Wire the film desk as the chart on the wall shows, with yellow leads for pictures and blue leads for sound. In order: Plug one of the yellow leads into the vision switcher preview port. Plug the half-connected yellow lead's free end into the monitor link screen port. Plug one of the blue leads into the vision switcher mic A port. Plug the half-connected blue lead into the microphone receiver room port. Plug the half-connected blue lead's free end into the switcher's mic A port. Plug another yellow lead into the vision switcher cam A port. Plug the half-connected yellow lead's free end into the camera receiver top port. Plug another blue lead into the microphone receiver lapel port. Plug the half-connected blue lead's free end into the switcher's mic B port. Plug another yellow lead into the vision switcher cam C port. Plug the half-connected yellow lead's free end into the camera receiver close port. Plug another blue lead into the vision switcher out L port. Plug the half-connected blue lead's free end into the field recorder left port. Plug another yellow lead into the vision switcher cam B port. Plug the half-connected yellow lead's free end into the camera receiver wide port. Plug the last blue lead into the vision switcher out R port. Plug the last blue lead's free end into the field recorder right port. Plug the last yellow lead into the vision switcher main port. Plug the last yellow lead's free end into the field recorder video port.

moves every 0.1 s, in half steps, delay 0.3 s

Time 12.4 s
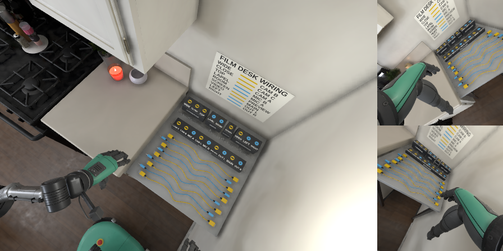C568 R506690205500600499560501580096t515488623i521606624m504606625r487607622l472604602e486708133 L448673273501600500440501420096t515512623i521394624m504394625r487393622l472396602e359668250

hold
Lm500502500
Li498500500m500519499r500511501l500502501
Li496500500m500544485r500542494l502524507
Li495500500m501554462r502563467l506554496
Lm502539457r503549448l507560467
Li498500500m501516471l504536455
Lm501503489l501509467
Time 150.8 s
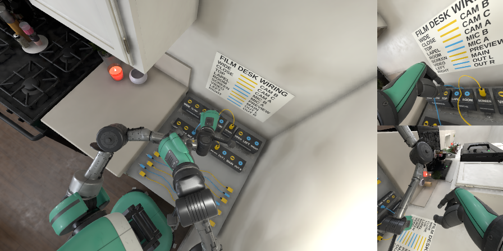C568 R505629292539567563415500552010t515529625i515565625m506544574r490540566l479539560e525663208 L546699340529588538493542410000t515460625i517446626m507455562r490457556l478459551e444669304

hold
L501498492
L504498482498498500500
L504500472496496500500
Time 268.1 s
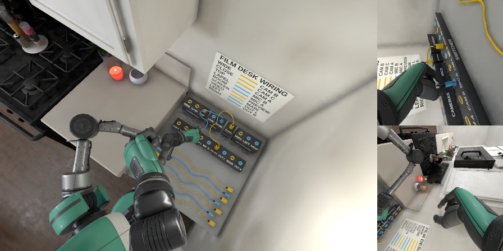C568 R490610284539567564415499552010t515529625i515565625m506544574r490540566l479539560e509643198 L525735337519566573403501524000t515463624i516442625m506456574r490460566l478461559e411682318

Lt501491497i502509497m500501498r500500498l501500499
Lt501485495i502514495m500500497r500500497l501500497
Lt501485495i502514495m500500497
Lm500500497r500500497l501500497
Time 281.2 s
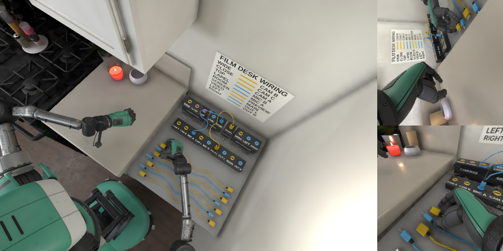C568 R487752318444581518532500595015t515526625i515568625m506544574r490540566l479539560e510715201 L442721351508566575401500510010t515471624i515436625m507456574r490460566l479461560e331679329

Rt499506500i500495500
Ri500495500
Rt499506500i500495500
Rt499506500i501494500
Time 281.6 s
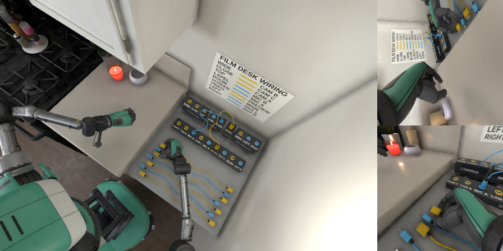C568 R487753318444581519532500595015t516526625i515567625m506544574r490540566l479539560e510716201 L442721351508566575401500510010t515471624i515436625m507456574r490460566l479461560e331679329

Rt499507498i501494498
Rt500519493i503482493m500500497r500500498l500500498
Rt502530487i505472487r500500497
Rt502532485i505471486m500500497r500500497l501500497
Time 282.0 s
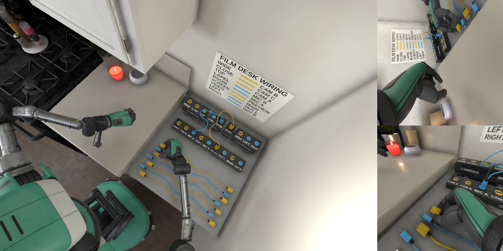C568 R487753318444581519532500595008t516531625i515563626m506544574r490540566l479539560e510716201 L441721351508566575401500510010t515471624i515436625m507456574r490460566l479461560e330679329

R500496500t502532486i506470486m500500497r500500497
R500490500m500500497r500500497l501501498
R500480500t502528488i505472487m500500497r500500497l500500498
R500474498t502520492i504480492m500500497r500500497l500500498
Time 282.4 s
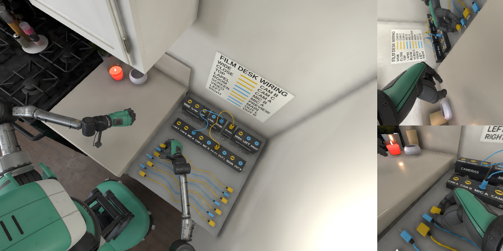C568 R487753318444581519532500595005t517533624i516561625m506544571r490540563l479539557e510716201 L441721351508566575401500510010t515471624i515436625m507456574r490460566l479461560e330679329

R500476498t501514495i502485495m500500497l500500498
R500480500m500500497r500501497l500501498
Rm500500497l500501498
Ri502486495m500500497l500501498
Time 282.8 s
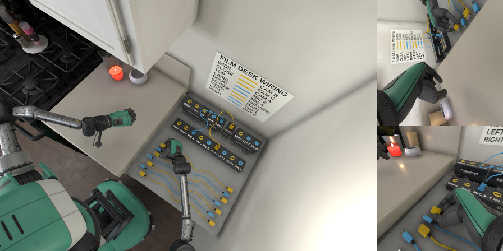C568 R487750318444581519532500595005t516533624i516562625m507544567r490540560l479540555e510714201 L442721351508566574401500510010t515471624i515436625m507456574r490460566l479461560e330679329

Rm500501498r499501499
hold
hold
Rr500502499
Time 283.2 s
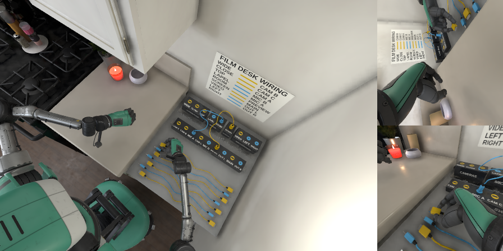C568 R487747318444581519532500595006t516532624i515562625m507545563r490541557l478541551e510714201 L442721351508566574401500510010t515471624i515436625m507456574r490460566l479461560e330679329

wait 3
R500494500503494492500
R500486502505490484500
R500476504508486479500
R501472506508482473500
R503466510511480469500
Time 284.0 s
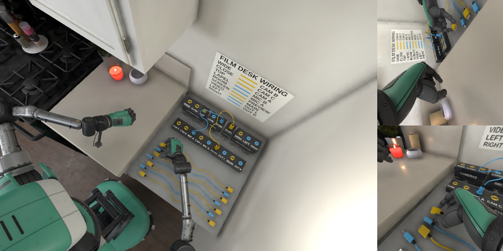C568 R487747318447583518529498596006t516532624i515562625m507545563r490543556l478541551e510714201 L442721351508566574401500510010t515471624i515436625m507456574r490460566l479461560e330679329

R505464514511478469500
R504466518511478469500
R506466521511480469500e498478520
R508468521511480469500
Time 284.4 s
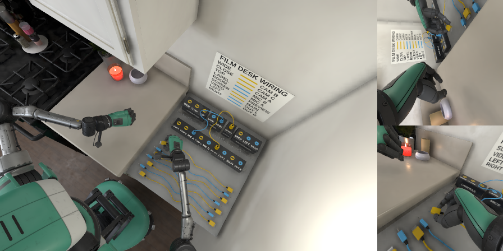C568 R488741320462590518515487598006t516532624i515562625m507545563r490543556l478541551e510711203 L442721351508566575401500510010t515471624i515436625m507456574r490460566l479461560e330679329

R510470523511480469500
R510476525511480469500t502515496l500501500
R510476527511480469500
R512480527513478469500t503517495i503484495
